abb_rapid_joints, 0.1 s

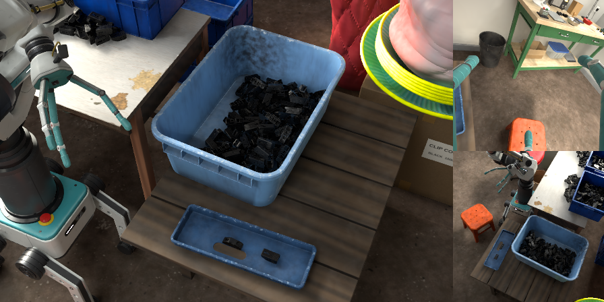R joints 167 8 -92 135 -72 115 67, 417 -115 499, 70 -53 -47, -64 -77 -8, 175, tips 0 -96 200, 83 48 200, -83 48 200. Torso joints 91. Camera 996 -649 1329, -28 58 -76, 91 41 -2
MoveAbsJ [167.3,7.7,-91.6,135.0,-71.8,115.2,67.0], vmax, fine, tool0;
g_MoveTo 174.9;
Set_thumb [0.0,-96.2,199.6];
Set_index [83.2,47.9,199.6];
Set_middle [-83.2,47.9,199.6];
Set_torso [91.2];

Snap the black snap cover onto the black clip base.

MoveAbsJ [167.2,7.9,-91.6,135.0,-71.9,115.3,66.8], vmax, fine, tool0;
